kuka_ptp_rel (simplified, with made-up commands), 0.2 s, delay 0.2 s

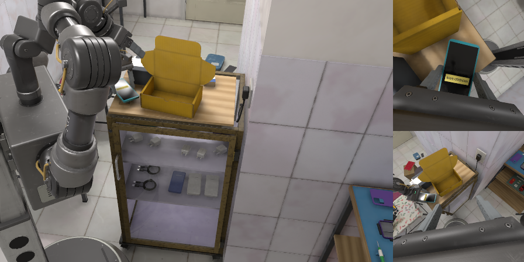R joints 167 15 -87 110 -77 37 -6, 349 -39 1382, 62 16 -76, 36 -93 9, 82. L joints 120 57 -105 129 -65 23 -98, 421 259 1032, 2 -37 -93, -100 -7 0, 72. Torso joints 698. Base. Camera -20 -1013 1970, 40 63 -66, 86 -50 5

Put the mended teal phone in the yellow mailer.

R: PTP_REL {A1 0.02, A2 0.04, A3 0.03, A4 0.06, A5 -0.01, A6 0.02, A7 0.04}
L: PTP_REL {A1 0.25, A2 0.19, A3 0.25, A4 0.48, A5 0.06, A6 -0.13, A7 0.88}
L: GRIP(54.9)
